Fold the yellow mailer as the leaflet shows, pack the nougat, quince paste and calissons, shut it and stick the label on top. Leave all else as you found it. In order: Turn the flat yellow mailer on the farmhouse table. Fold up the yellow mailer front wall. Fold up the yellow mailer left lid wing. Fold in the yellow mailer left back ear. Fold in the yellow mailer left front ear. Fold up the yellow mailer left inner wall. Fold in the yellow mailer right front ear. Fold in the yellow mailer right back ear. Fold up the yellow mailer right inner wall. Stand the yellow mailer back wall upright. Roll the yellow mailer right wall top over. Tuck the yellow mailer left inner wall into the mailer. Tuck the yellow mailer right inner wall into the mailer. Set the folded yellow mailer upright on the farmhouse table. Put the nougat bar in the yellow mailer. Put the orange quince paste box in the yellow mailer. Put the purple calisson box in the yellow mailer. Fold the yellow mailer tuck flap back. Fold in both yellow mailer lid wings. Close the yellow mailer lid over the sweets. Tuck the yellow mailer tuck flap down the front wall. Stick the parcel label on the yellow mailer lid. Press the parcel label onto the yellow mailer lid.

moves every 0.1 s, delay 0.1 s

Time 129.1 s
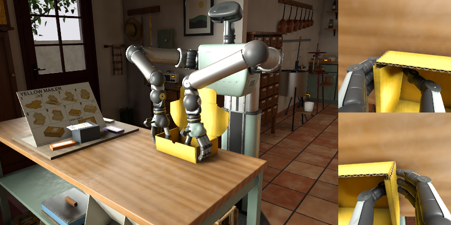C514 R488614570506600495428508569004t500489643i523511646m500511645r477511646e454509632 L529615531511599489428516568039t500527644i523471646m500471646r477471646e580507516

L501500501t500495499i500505499m500506499r500506499
Lt500493498i500506499r500506499
Lt500493498m500505499r500506499
Lt500492498i500506499m500506499r500506499
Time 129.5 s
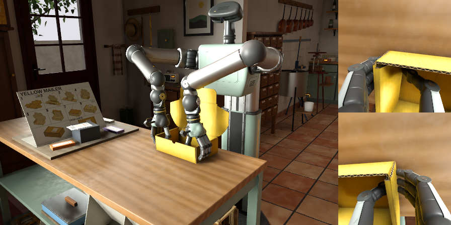C514 R488614570506600495428508569004t500489643i523511646m500511645r477511646e454509633 L529616531512599488428517568034t500525644i523473646m500473646r477473646e579507517

Lt500493498i500507499m500507499r500507499
L500500501t500493499i500508499m500508499r500508499
L500499500501500501500t500493498i500508498m500508498r500509498
L501499500503501503500t500492498i500508498m500509498r500509498
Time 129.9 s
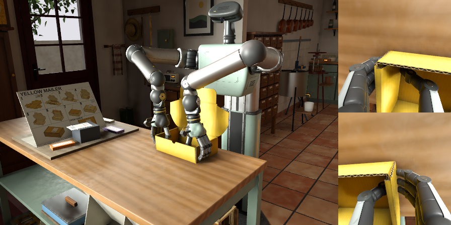C514 R488614570506600495428508569004t500489643i523511646m500511645r477511646e454509633 L529616531512598488428517568027t500520643i523476646m500476646r477476646e579507517

L502499499505501506500t500490497i500508498r500509498
L504499498507500508500i500508498
L504499498508500509500t500488496i500508498m500508498r500508498
L504499497507500508500t500487495r500508498
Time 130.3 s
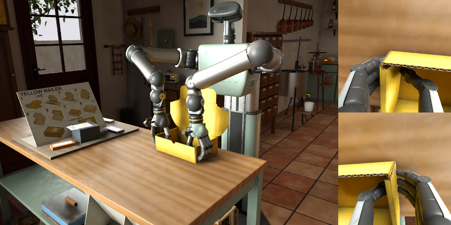C514 R488614570506600495428508569004t500489643i523511646m500511645r477511646e454509633 L530615530505600494428508569024t500520644i523478645m500479645r477479646e587507513

L504499497507500507500t500486495i500507499m500507499
L503499498506500506500t500485495i500507499m500507499r500507499
L503500498504500505500t500484494i500507499r500508499
L503500499502500503500t500482492i500507498m500507498r500508498
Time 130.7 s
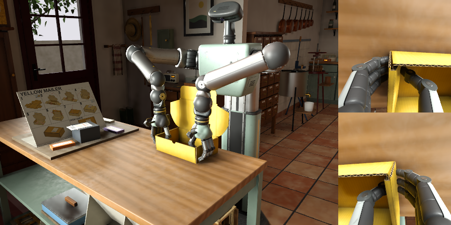C514 R488614570507600495428508569004t500489643i523511646m500511645r477511646e454509633 L531615529495600505428493569022t500520644i523481645m500481645r477481645e598509508

Lt500480492i500508498m500508498r500508498
Lt500479491r500508498
L501501500499500499500
Lt500477490i500508498m500508498r500509497
